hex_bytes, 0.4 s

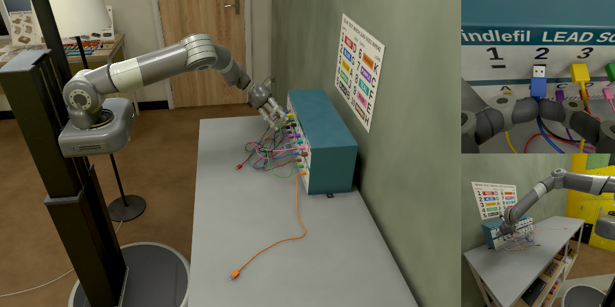R 184 757 1425, 73 68 -11, -8 -7 -99, 0, tips 0 -11 159, 30 109 168, 0 9 162, -30 110 168. Base. Camera 893, -3 55 83, 100 5 0

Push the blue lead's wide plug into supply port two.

82A7FE8107FC80E801FFF800800800800800800800800800800800800800800800
